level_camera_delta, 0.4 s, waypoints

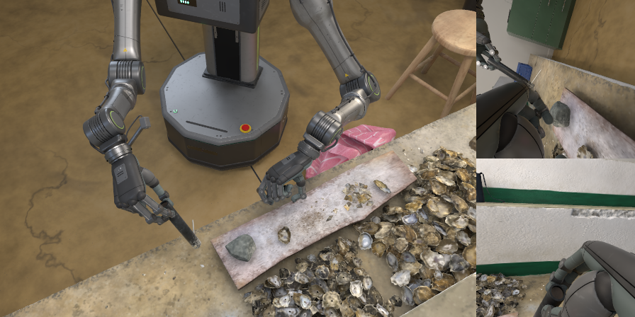R -189 864 457, 58 79 -20, 2 -26 -97, 18, tips 19 37 147, 28 72 149, 8 73 149, -12 51 67, -26 50 60. L 110 1013 550, 4 82 -57, 98 7 17, 32, tips 19 -21 131, 19 -90 132, 7 -52 88, -12 -48 78, -25 -46 71. Camera 1153, -1 82 57, 100 2 0

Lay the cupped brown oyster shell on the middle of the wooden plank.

R500500500500500500485t503524492i498487496m499488495r500500500l501500500 L506582440500524500500t500500500i500500500m500501500r500500500l501500499
